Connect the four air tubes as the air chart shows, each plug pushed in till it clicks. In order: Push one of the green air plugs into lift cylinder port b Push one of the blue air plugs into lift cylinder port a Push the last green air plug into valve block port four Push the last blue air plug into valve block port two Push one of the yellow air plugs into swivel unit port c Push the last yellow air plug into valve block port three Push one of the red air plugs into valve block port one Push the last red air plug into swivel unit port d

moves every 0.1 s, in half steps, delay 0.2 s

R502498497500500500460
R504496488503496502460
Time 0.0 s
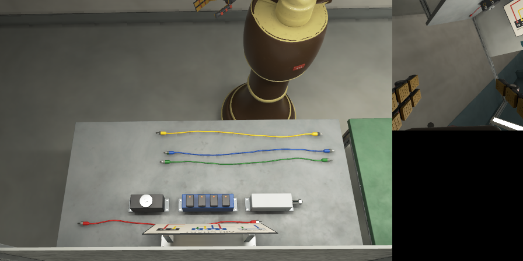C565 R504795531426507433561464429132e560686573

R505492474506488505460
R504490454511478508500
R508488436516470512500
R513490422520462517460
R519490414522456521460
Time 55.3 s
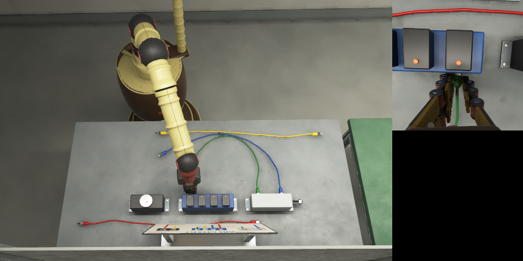C565 R488869349501599488400500493015e456752446

R496496502500500500515
R496496499
hold
hold
hold
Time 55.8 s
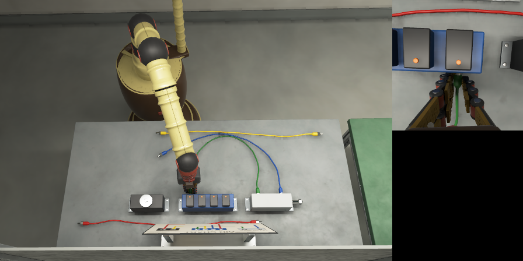C565 R488869349501599487400500493015e456752446

hold
hold
hold
hold
R496478512500500500505
R493458522498502499500
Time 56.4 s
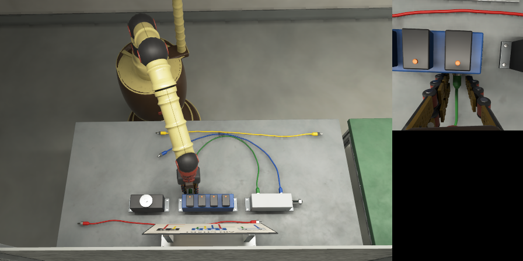C565 R488869348501599487400500493030e456752446

R487446540491508496500
R478450556483514493500
R474458558472520484500
R474470553464524478500
R469482549462528474500
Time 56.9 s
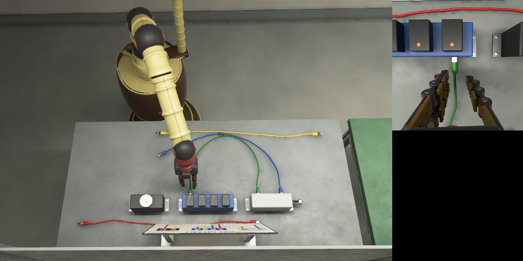C565 R486860356503598480400503499035e452743458

R466486549465532469500
R460490555475538469500
R452494559489542472500
R449502562503544475500
R449510562515546479500
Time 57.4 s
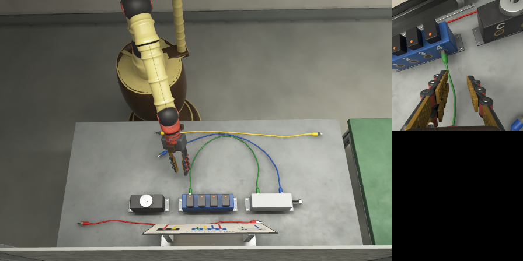C565 R477855370515584449407530522035e442734486

R452516559528544489500
R456520552538540499500
R461524546544536508500
R466526542547534514500
R470526537541530518500
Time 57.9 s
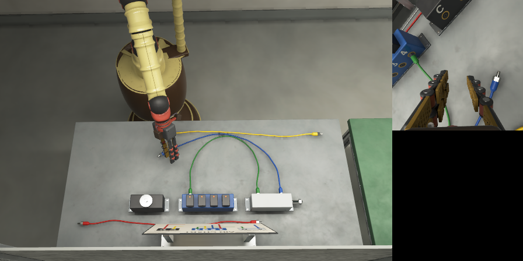C565 R465858386509590457429536561035e438732495

R473526533533524517500
R479522529523518512500
R485516524516514509500
R492508511
R496500505503502502500
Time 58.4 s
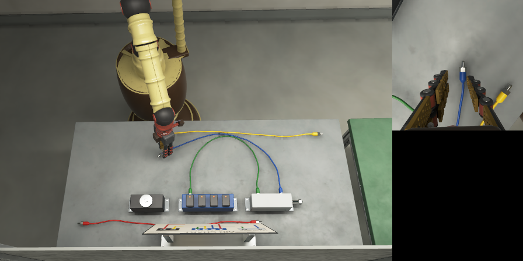C565 R458866395490599488445504583035e442734483

hold
hold
R500516500500500500495
R502532501
R502538501
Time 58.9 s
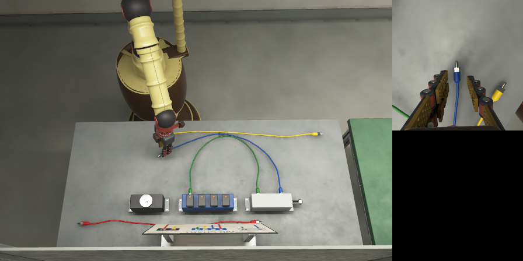C565 R457868396488599492448500585035e442734481

R500530500
R499520502
R498512503
hold
hold
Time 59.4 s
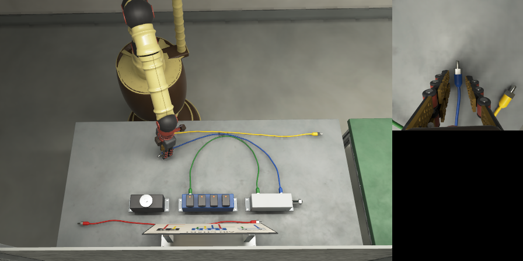C565 R458877396488599493448500585030e444737476

hold
R499498502500500500469
hold
hold
hold
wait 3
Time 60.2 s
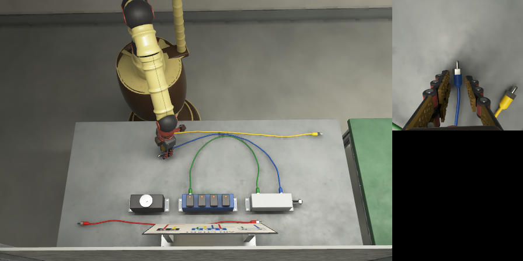C565 R458877396488599493448500585028e444737476

hold
hold
hold
hold
hold
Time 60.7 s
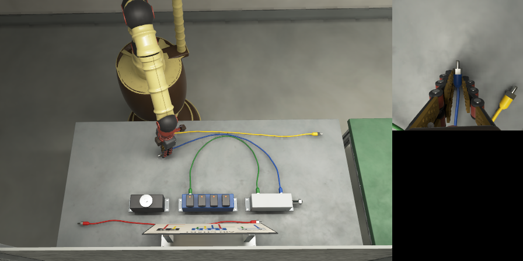C565 R458877396488599493448500585016e444738476

R502478497498498499500
R510458493495494496500
R527448483486484489500
R543452472475476484500
R556462464464470481500
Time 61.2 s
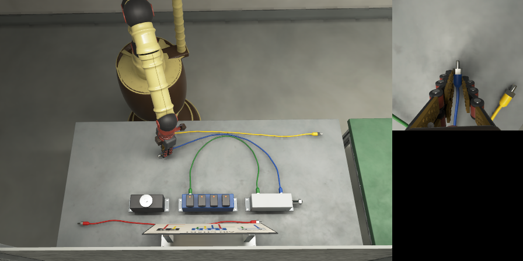C565 R460872395490599489445503583015e443735481

R563472462459466482500
R571480458459462485500
R576484457461458489500
R584488453471454499500
R588492451481452509500
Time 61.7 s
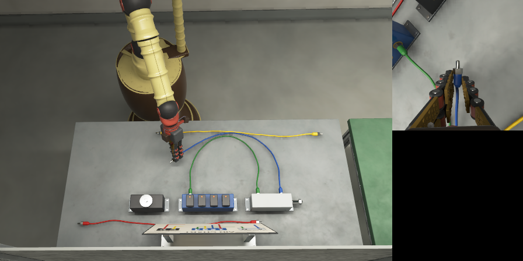C565 R476864385511590458426536557015e442734489

R591496448493452517500
R587502450503454522500
R577506453516458529500
R566510454526464532500
R552512456530472530500
